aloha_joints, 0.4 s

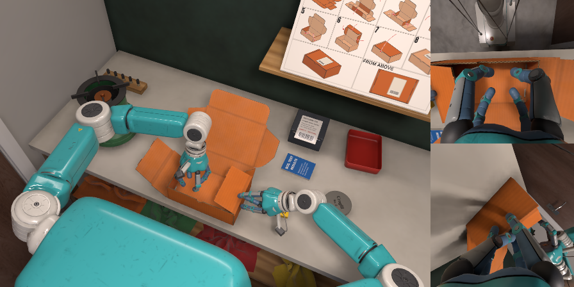R joints 51 63 -63 111 114 -41 -53, 407 -120 927, 0 80 -60, 1 60 80, 0, tips 0 21 111, 17 0 131, 0 28 132, -18 0 131. L joints 80 31 -67 96 98 -97 32, 381 59 968, -24 0 -97, -65 74 16, 41, tips 0 27 123, 27 0 123, 0 -27 123, -27 0 123. Torso joints 454. Base. Camera -138 -227 1945, 56 23 -80, 39 -92 1
[1.401, 0.537, -1.166, 1.668, 1.711, -1.693, 0.566, 0.33, 0.000, 0.027, 0.123, 0.027, 0.000, 0.123, 0.000, -0.027, 0.123, -0.027, 0.000, 0.123, 0.897, 1.093, -1.094, 1.942, 1.981, -0.714, -0.920, 0.00, 0.000, 0.021, 0.111, 0.017, 0.000, 0.131, 0.000, 0.028, 0.132, -0.018, 0.000, 0.131, 0.454, 0.000, 0.000, 0.000]

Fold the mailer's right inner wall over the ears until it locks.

[1.426, 0.586, -1.155, 1.435, 1.661, -1.728, 0.309, 0.33, 0.000, 0.027, 0.123, 0.027, 0.000, 0.123, 0.000, -0.028, 0.123, -0.028, 0.000, 0.123, 0.902, 1.087, -1.114, 1.934, 1.960, -0.718, -0.904, 0.00, 0.000, 0.023, 0.109, 0.017, 0.000, 0.131, 0.000, -0.002, 0.123, -0.019, 0.000, 0.131, 0.454, 0.000, 0.000, 0.000]
